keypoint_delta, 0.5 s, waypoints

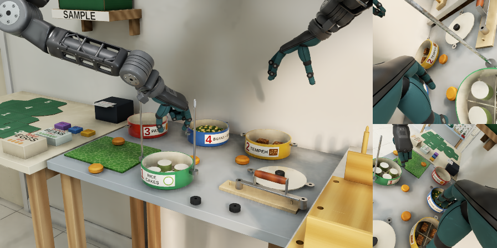R 296 253 1126, 0 100 0, -85 0 52, 96, tips 15 -12 123, 21 106 124, 4 106 125, -13 107 122. L -39 394 1106, -9 94 33, -97 0 -25, 35, tips 15 -12 124, 15 -81 125, 7 -43 74, -10 -40 66. Base. Camera 1294, 0 33 95, 100 0 0

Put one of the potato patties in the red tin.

R500500500500499500501499502t500500500 L535540620525515400535512399t500500500i500500500m500500500r500500499 B500500500
